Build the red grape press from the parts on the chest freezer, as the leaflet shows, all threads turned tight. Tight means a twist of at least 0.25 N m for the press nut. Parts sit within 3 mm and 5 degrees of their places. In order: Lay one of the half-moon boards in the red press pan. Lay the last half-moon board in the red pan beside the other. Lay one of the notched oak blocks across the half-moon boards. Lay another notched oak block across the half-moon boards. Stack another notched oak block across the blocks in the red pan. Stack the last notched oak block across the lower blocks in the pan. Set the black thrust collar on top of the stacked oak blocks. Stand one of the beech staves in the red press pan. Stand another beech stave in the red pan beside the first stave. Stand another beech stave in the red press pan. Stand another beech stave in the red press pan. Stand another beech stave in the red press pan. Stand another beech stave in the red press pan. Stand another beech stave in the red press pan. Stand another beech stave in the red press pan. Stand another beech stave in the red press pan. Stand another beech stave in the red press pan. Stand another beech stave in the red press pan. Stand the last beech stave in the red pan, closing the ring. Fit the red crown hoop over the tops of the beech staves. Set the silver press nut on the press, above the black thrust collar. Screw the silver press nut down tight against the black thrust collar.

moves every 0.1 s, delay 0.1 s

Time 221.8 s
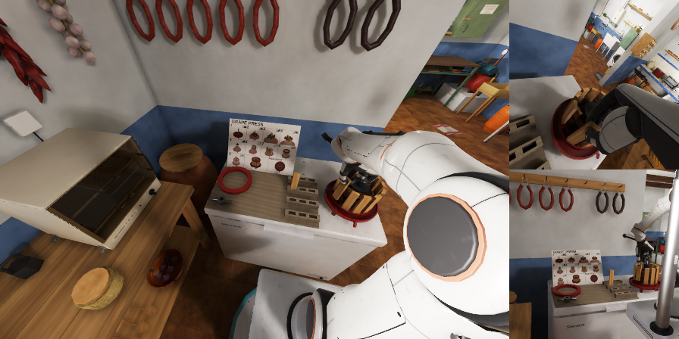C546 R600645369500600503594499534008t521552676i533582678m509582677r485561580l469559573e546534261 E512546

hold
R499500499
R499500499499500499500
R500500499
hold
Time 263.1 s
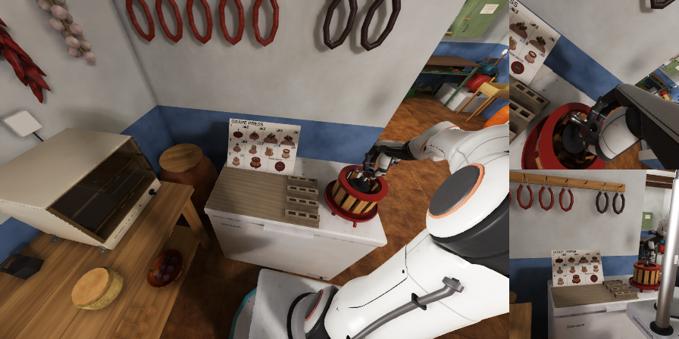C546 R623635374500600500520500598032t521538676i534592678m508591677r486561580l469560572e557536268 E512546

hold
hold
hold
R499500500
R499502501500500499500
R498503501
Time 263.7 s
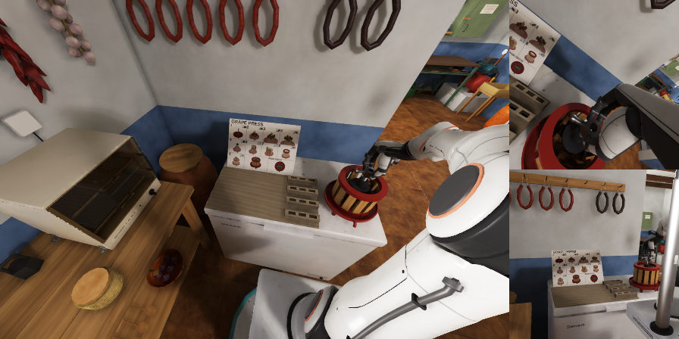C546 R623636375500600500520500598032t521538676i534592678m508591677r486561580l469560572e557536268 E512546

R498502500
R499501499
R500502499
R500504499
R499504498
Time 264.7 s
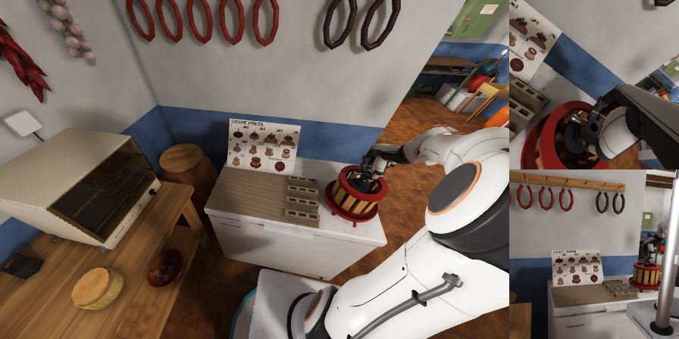C546 R623640375501600500520500598032t521538676i534592678m508591677r486561580l469560572e558537269 E512546

hold
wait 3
R499498499500509500500
R499498499500518500500
R499498499500521500500
R499498499500520500500
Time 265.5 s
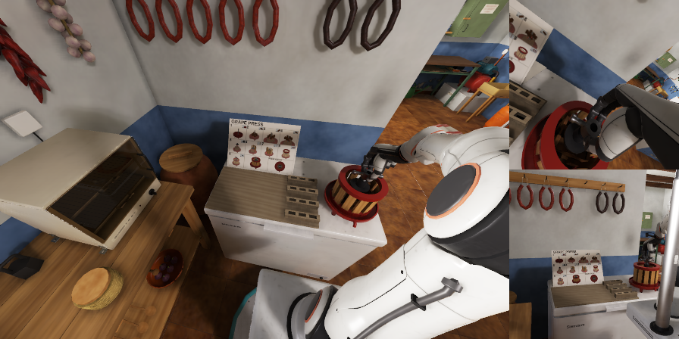C546 R622639375500600500533500594032t520538676i535591678m508591677r486561580l469560572e556536267 E512546

R499498500500519499500t506535488i496479493m500485494
R499498500500518499500
R499498500500519499500
R499498500500520499500
R498498500500520500500
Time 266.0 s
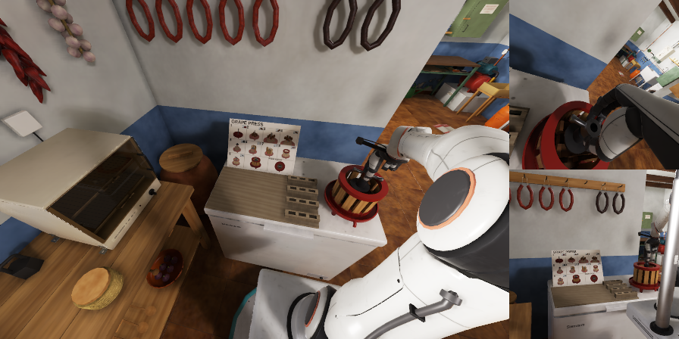C546 R622640375500600500565501576032t520538676i534591678m508591677r486561580l469560572e553536266 E512546

R499498500500521500500
R499498500500522499500t508534489
R499498500499528499500
R499498500499535500500
R499498501500538500500
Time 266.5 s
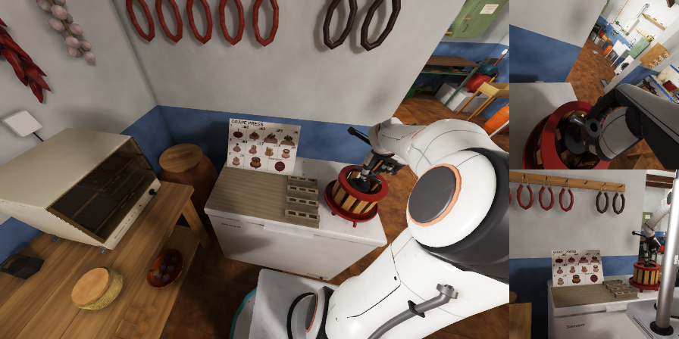C546 R622640374500600500590501543032t520538676i534592678m508592677r486561580l469560572e552536270 E512546

R499498501500538500500
R499498501499531500500
R499498501499522500500
R499498500499512500500
hold
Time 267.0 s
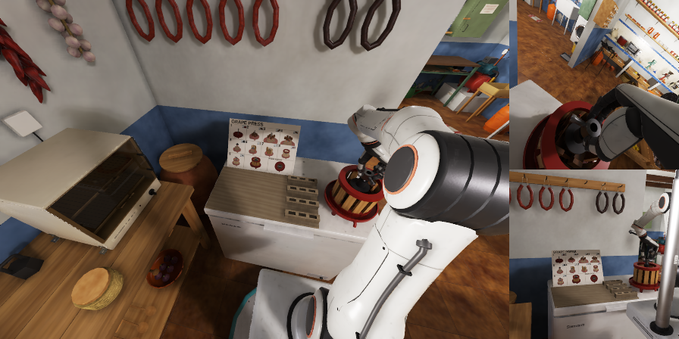C546 R622640374500600500599500484032t520538676i534592678m508592677r486561580l469560572e555540283 E512546

R499498500500501500500
hold
Rt507533489i496480493
Rt503516496i498490497m500493497
Rt500499500i501500500m500499500
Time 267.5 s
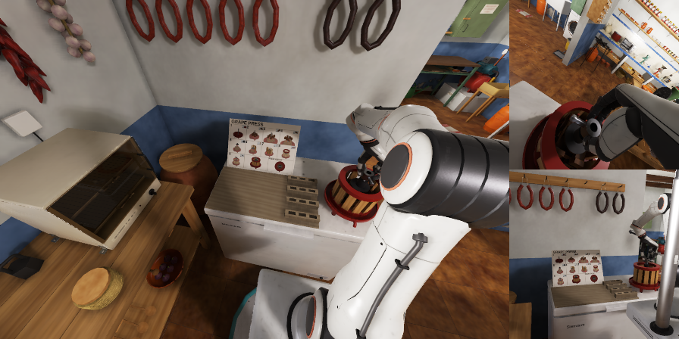C546 R622640374500600500598500480032t521538676i534592678m508592677r486561580l469560572e555541285 E512546

Ri500501500m500501500
Rt500498500i500501500m500501500
Rt500498500i499501500m500502500
Rt500497500i500502500m500502500
R500495499t501493500i500510499m500509499r500500504l500500503
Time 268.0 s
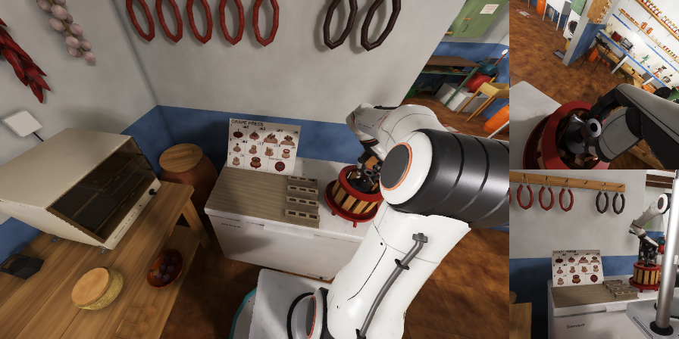C546 R622639375500600500598500480038t520536676i534595679m508595678r486561580l469560572e555541285 E512546

R500489499t501493500i499512499m501511499r500497508l501497507
R500483499i499508500m501508500r500498505l500498505
R500479499i500502500m501502500r500497508l501497507
R500482498i500499500r500498506l501498505
R500491498m500499500r500498506
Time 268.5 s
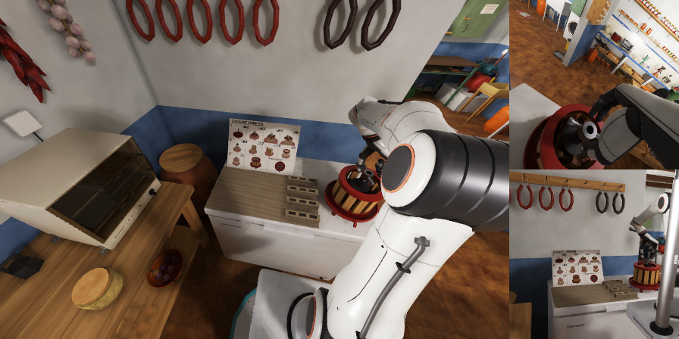C546 R622633375500600500598500480056t521528676i534606678m509606678r486559587l469557579e555540283 E512546

Ri500499500r500500503l500500503
Rl500500502
hold
Rt509504501i501507501m500502501
Rt543525497i502532498m500517503r500498511l501500502
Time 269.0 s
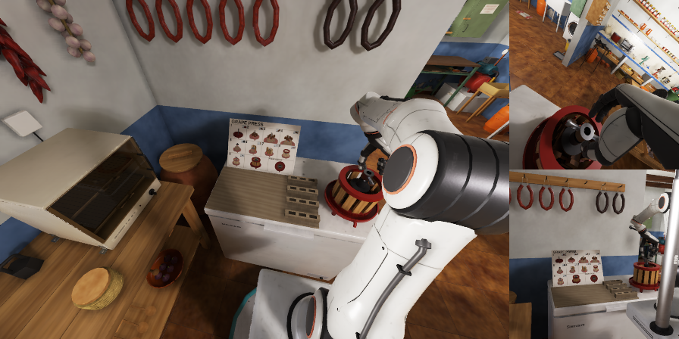C546 R622631375500600500598500480055t521528676i534604678m509605678r486557594l470555585e554540282 E512546

Rt570554478i503565487m499562500r497516554l499502525
Rt565580454i503576471m498589483r491580575l488537559
Rt524588438i501560466m497587465r489641535l472596548
Rt485570448i501532475m498549469r492627490l472613507
Rt482535474i500512489m499513489r499556479l485569486
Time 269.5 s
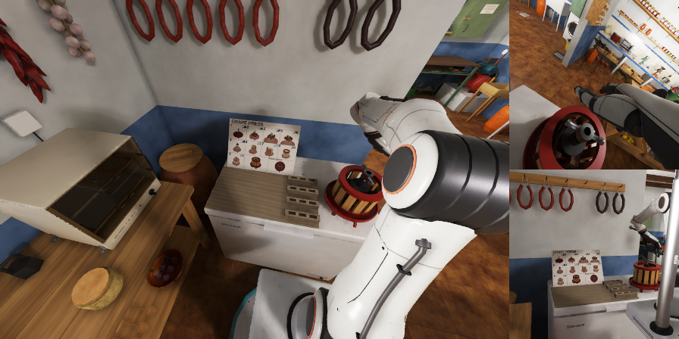C546 R622631375500600500598500480055t600623623i537693648m507706657r476666666l450621649e554540282 E512546

Rt489510494i498496505m500495505r501512491
Rt498487511i490466527m499462524r501484512l501500501
Rt490467518i486421539m499391517r503426522l504471515
Rt474448515i489392528m501367471r508373487l516413505
Rt457437498i497405507m503399432r509386439l523396465
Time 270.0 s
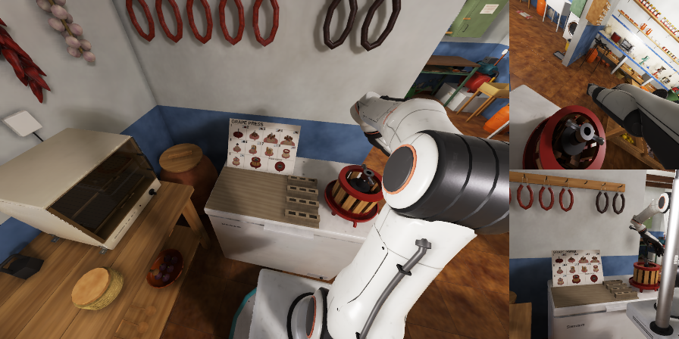C546 R622631375499600500598500480000t576623623i525644678m505631678r478646670l446646642e554540282 E512546

Rt462453491i502447496m503460438r505441426l517428442
Rt474471490i501482496r502488456l510479451
Rt488492493i500495499l504499481
Rt494497496i500495498m500500498l501501493
R496500502501500498500t498498498
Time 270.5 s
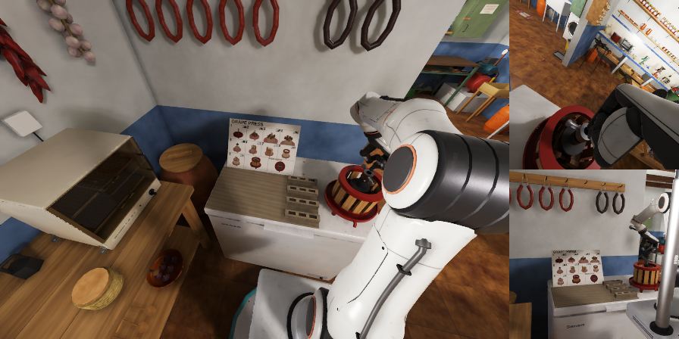C546 R622631375500600500598500480000t532566615i524570677m509562606r486557594l468555587e554540282 E512546

R491501507501500494500i500499500
R484503513502500489500
R478507518503501485500i500499500
R481515517503501486500
R489525510502500492500
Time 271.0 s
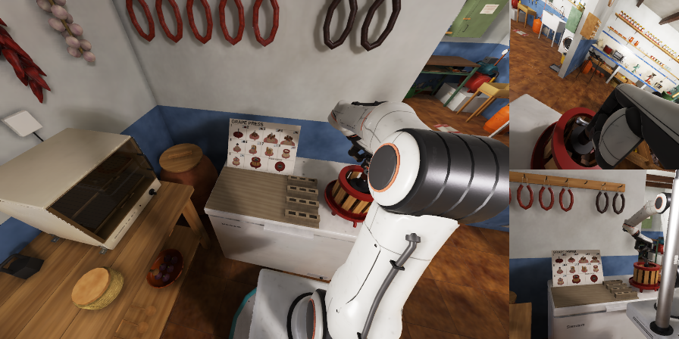C546 R616633382517598503596484479000t530563614i524568677m509562606r486557594l468555584e551541285 E512546

R501524506
R512512506
R524503505501500500500
R535500500
R538499488i500501500
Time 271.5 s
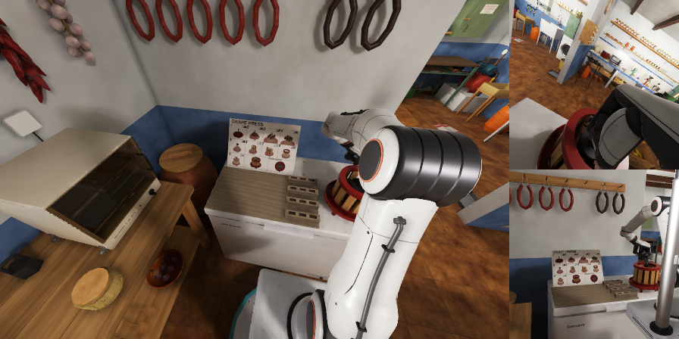C546 R622642385522597504595479479000t530563614i525567676m509562606r486557594l468555584e552544292 E512546

R533499474
R519499463i500502501
R505499458
R489499459i499504501
R475500466i499503501
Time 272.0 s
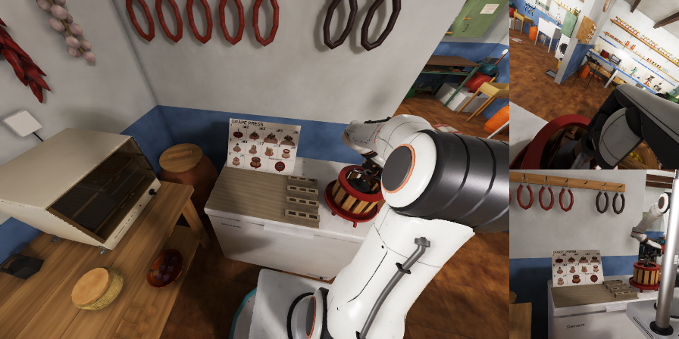C546 R633642369522597505596480479000t530563614i525567677m509562606r486557594l468555584e554540283 E512546

R464500479i499500500
R458500493i500499500
R459500509i500499500
R465501523
R478501534i500499500
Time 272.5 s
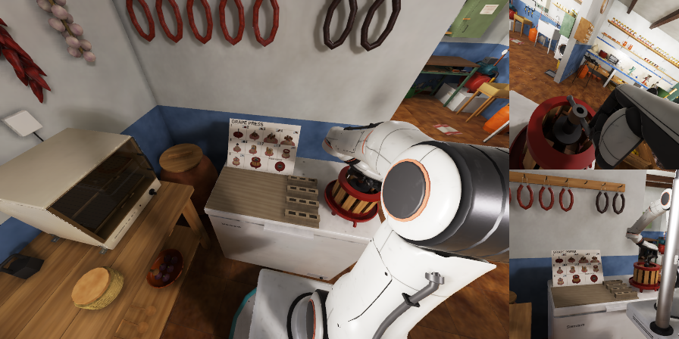C546 R614642365523597505595478478000t530563614i524570678m509562606r486557594l468555584e548537274 E512546

R492501541
R508501541i500497499
R522500535
R534499522
R541499507
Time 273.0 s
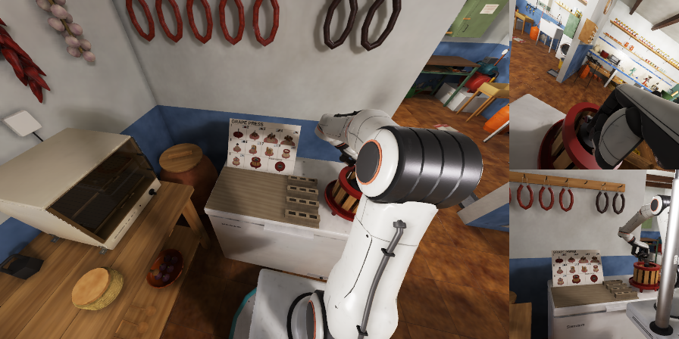C546 R616642384522597503595479478000t530563614i525567677m509562606r486557594l468555584e550543291 E512546

R541499491
R536499477
R524499466
R511499458i499503501
R494499457500500499500
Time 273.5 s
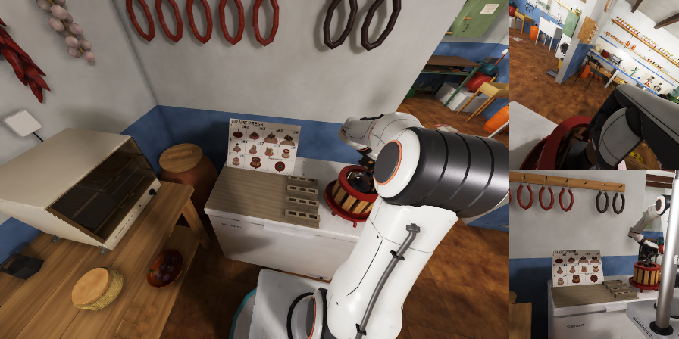C546 R633643375521598504596480479000t530563614i525566676m509562606r486557594l468555584e556543288 E512546

R479500463
R467500474
R460500488
R459500504
R463501519
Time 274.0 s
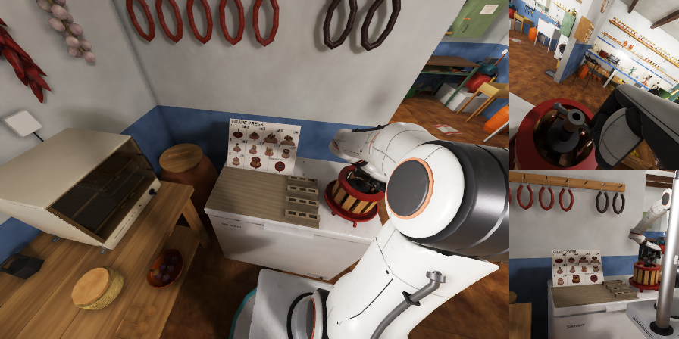C546 R619643362523597505595479479000t530563614i524570677m509562606r486557594l468555584e549537274 E512546

R475501520i500498499
R488500511
hold
Ri500498499
Ri500499500
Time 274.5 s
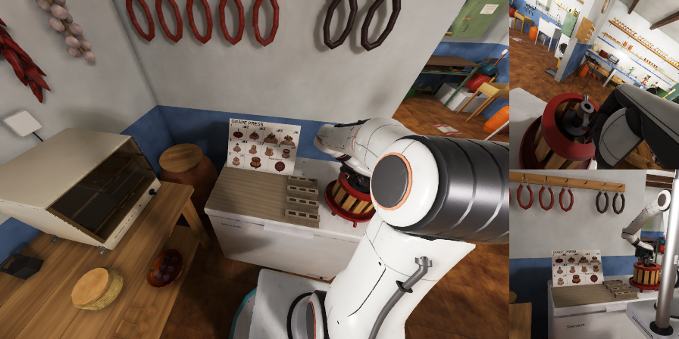C546 R610643368523597504595479479000t530563614i524569677m509562606r486557594l468555584e548538278 E512546

R500499511i500497499
R498500529i500498500
R505501538
R518500537
R531499526i500501500
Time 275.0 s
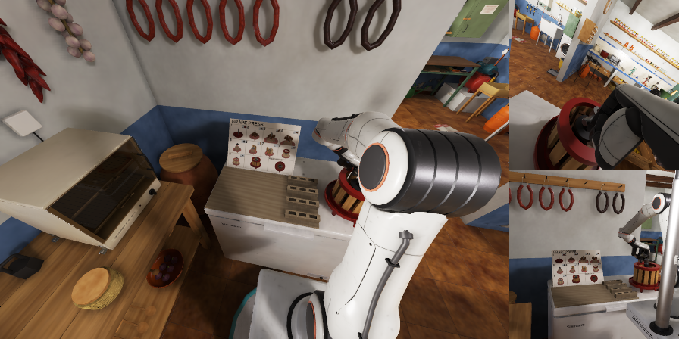C546 R612643380522597503595479479000t530563614i525566676m509562606r486557594l468555584e549541287 E512546

R539500512
R541500496
R538499481
R529498468
R515499459
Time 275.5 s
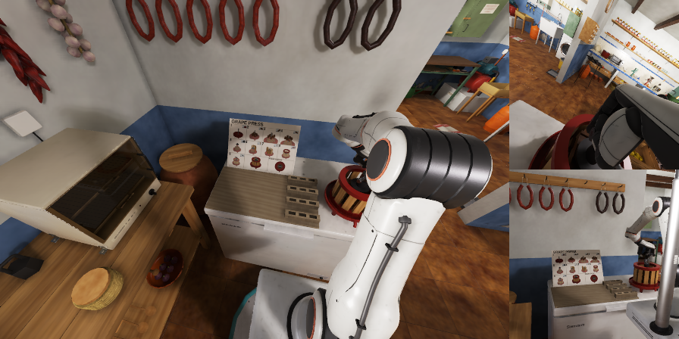C546 R631644381521598504596480479000t530562614i525565676m509562606r486557594l468555584e555545292 E512546

R499500458i499504501
R484500461
R470500470i499505502
R461500483i499505502
R458500499i499506502
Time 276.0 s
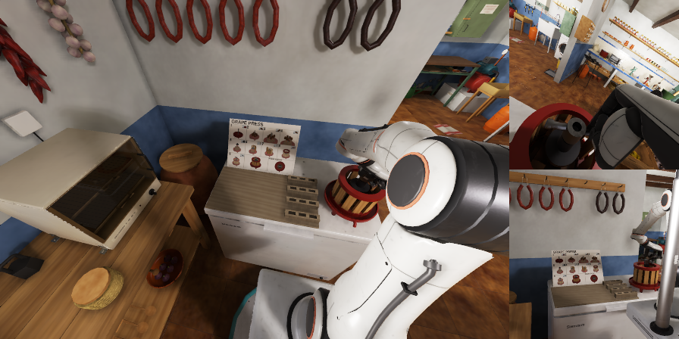C546 R625644363522597505595479479000t530563614i525567677m509562606r486557594l468555584e551538277 E512546

R460501514i499503501
R470501528
R481501538
R498501541i500497499
R514500539i500496499
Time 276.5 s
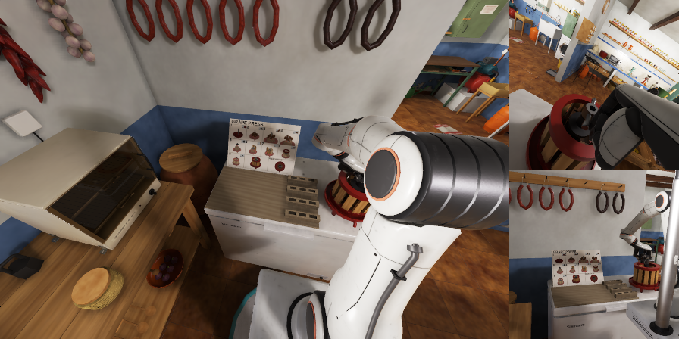C546 R610644375523597504595478478000t530563614i524572678m509562606r486557594l468555584e548539282 E512546

R528499530i500496499
R538499518i500497499
R541499501
R541499486
R531499472
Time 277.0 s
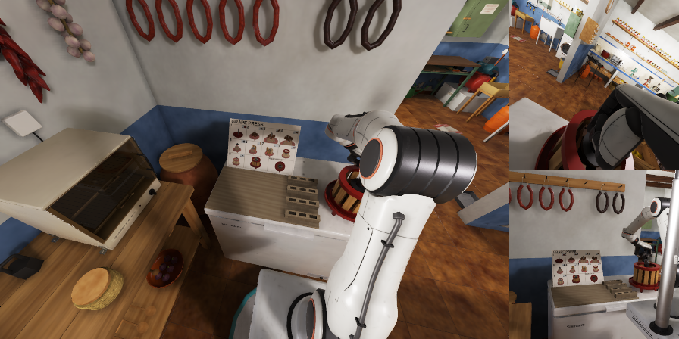C546 R626645385522598503596480479000t530563614i525566676m509562606r486557594l468555584e554546294 E512546

R520499461
R504499458i500502501
R489500459
R474500467i500502501
R463500478
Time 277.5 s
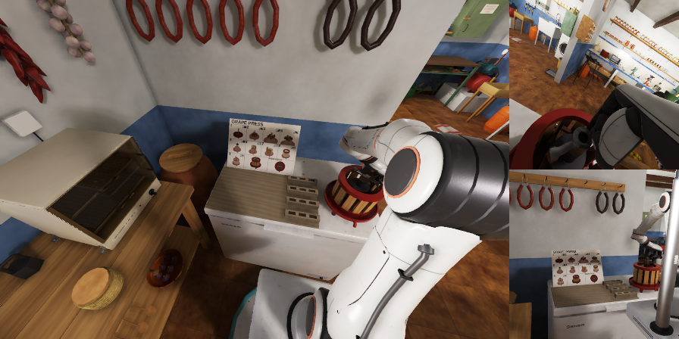C546 R630645365522597505596480479000t530563614i525567677m509562606r486557594l468555584e554539281 E512546

R461500492i499501500
R466501505
R475501512i500498499
R483500513
R492500509i500499500
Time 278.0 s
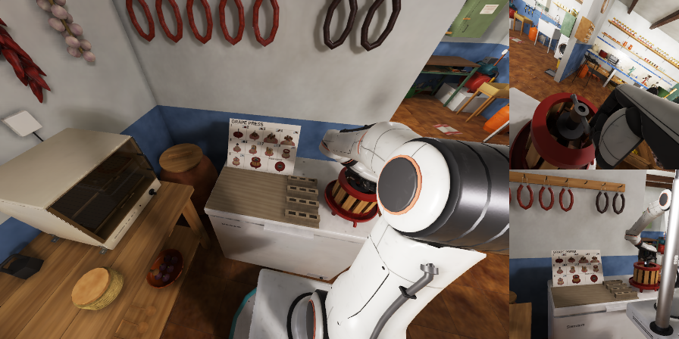C546 R613645365523597504595478479000t530563614i524569677m509562606r486557594l468555584e548537276 E512546

R497500504i500497499
Ri500498499
hold
Ri500497499
hold
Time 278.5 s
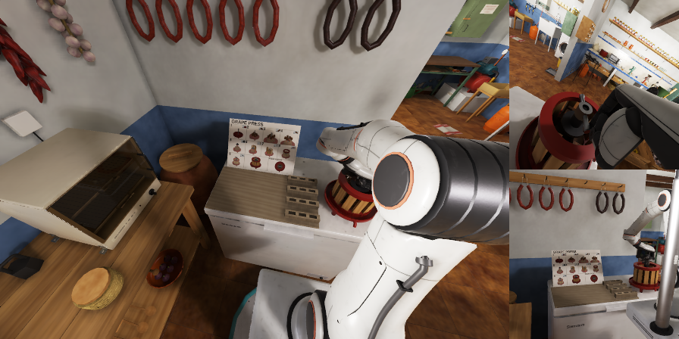C546 R612645367522597504595479479000t530563614i524568676m509562606r486557594l468555584e548538278 E512546

R499499500
R498499502i500497499
R497499504
R497499505
R498499505i500499499
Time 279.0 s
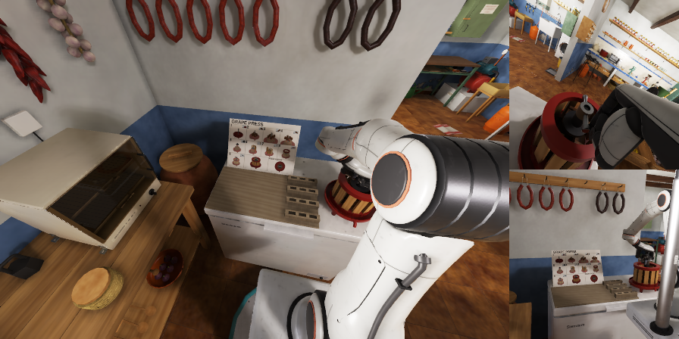C546 R611645368522597504595479479000t530563614i525566676m509562606r486557594l468555584e548538279 E512546

R498499505i500499499
R498499504i500497499
R498499504i500498500
R499500505i500497499
R499500505
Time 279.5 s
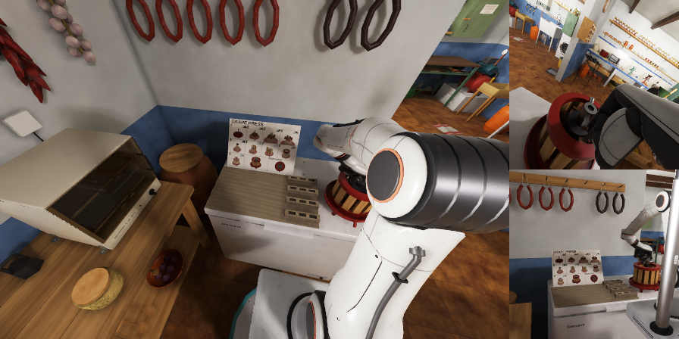C546 R610645371522597504595479479000t530563614i525566676m509562606r486557594l468555584e548539281 E512546

R499499505i500499499
R500499505i500499499
R500499505
R500499505i500500499
R500499505
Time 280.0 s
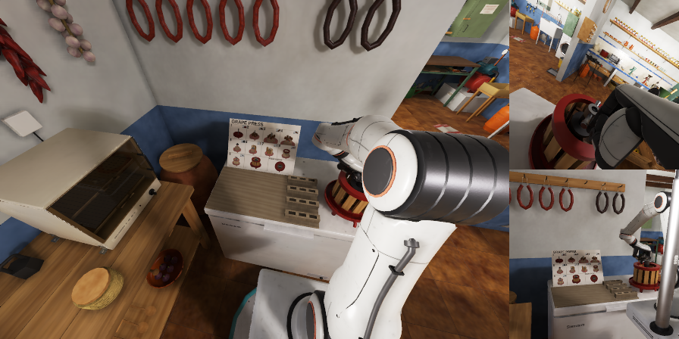C546 R610645374522597504595479479000t530562614i525564675m509562606r486557594l468555584e548540284 E512546

R501499505t500501500i500501500
R501499506
R502499506
R502499506i499502500
R503499506
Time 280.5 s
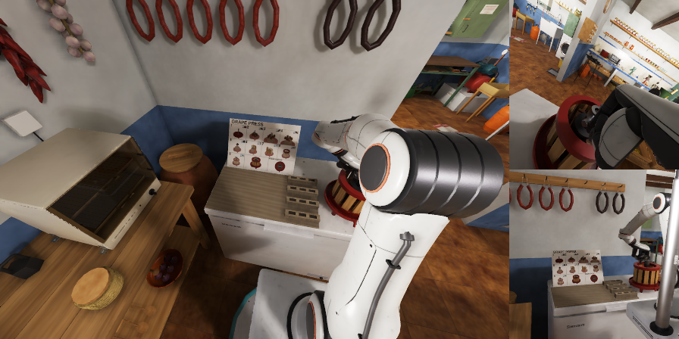C546 R610645377522597504595479479000t530562614i525564675m509562606r486557594l468555584e549541286 E512546

R503499507i499503501
R504499507
R500500499500500500500
Ri499504501
Ri499504501
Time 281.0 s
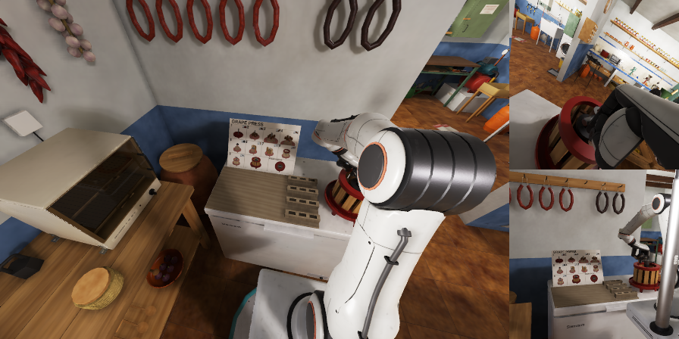C546 R610645378522597504595479479000t530562614i525565676m509562606r486557594l468555584e549542288 E512546

R501499499i499503501
hold
hold
R498497493501500500500i499503501
R497493488i499503501
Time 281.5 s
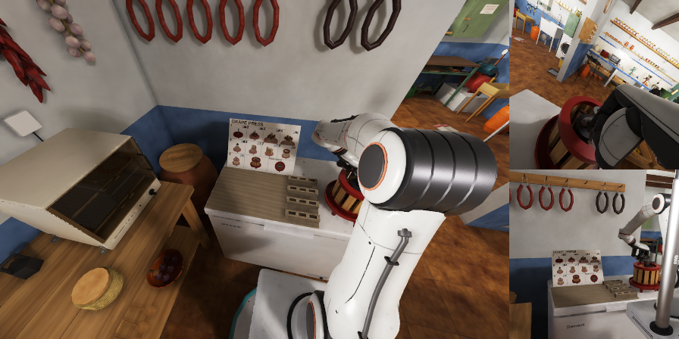C546 R610645378522597504595479479000t530562614i525567676m509562606r486557594l468555584e549542287 E512546

R498479488i500502501
R498466491i500499500
R492461484i500499500
R485463474
R478470465
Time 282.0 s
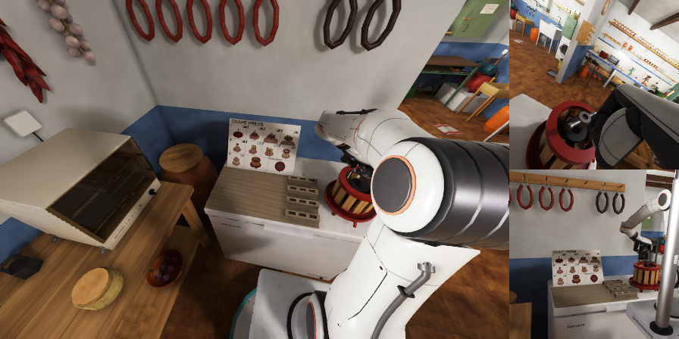C546 R607631371522597505595479479000t530563614i524568677m509562606r486557594l468555584e547538277 E512546

R475478459
R474482457
R474483458
R476484461
R479487467
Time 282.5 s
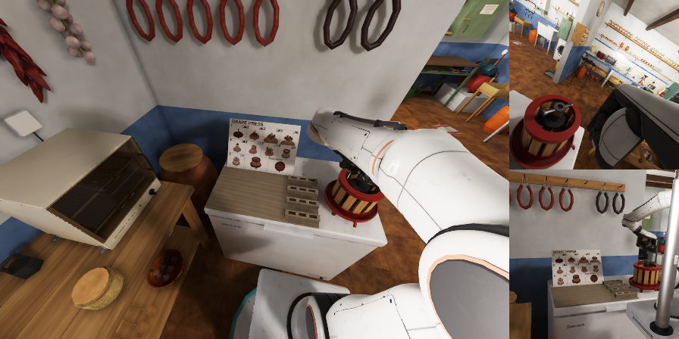C546 R594619350523597506595479479000t530563614i524568677m509562606r486557594l468555584e544534252 E512546

R484490474
R490493482
R496497491
hold
hold
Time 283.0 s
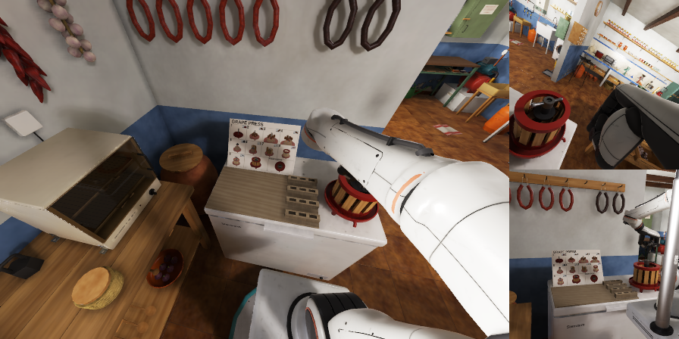C546 R588615340523597505595479479000t530563614i524568677m509562606r486557594l468555584e544535239 E512546

R500500500
Ri500501500
Rt499500511i499512504m500500506r500500501
Rt497491538i499531506m499503528r500498518l501497508
Rt494458559i500559504m497532558r498515555l501500537
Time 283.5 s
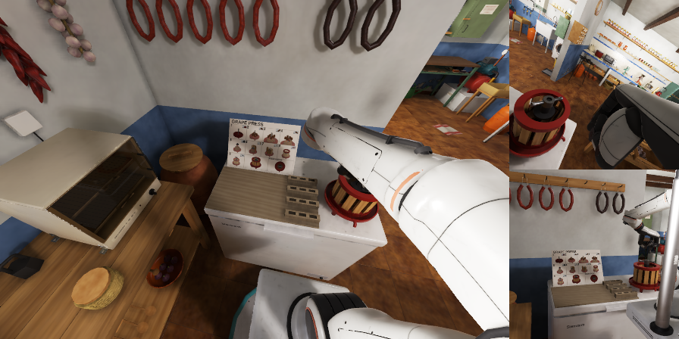C546 R588615340522597504595479479000t529563621i524575679m509562610r486557595l468555585e544535239 E512546

Rt493426548i504566497m497576563r496555574l496535565
Rt495433522i507547494m498572540r496589556l491576557
Rt498463501i506523495m500548512r499576522l491588522
Rt499488497m501522500l497552497
Rr500513498l500521492
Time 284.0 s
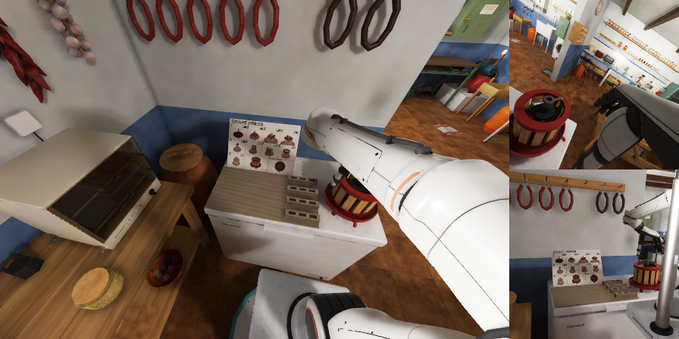C546 R588615340522597504595479479135t522487676i530648677m505640678r482643674l460634652e544535239 E512546

Rl501508496
Rm500502500
hold
hold
hold
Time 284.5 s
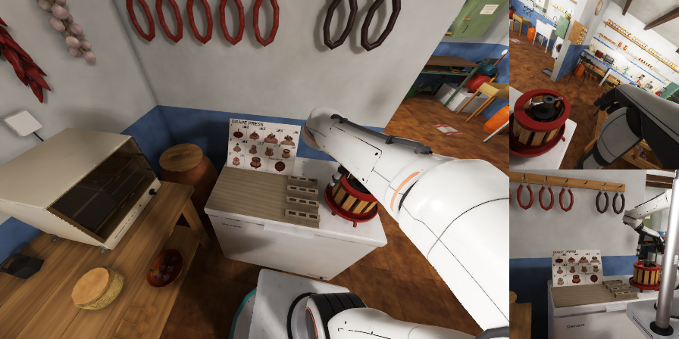C546 R588615340522597504595479479136t521485675i530649677m506649678r482649673l461645647e544535239 E512546

hold
hold
hold
hold
hold
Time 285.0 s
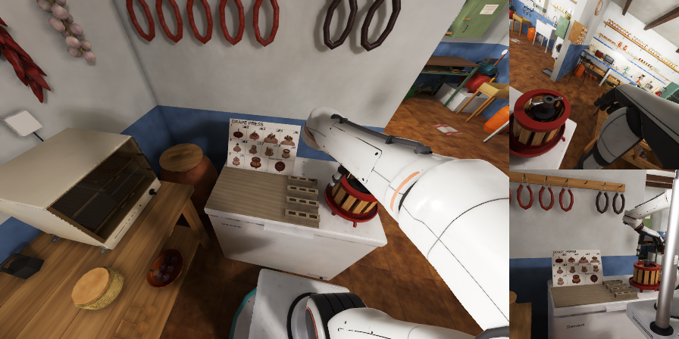C546 R588615340522597504595479479136t521485675i530649677m506649678r482649673l461645647e544535239 E512546

hold
hold
hold
hold
hold
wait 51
done
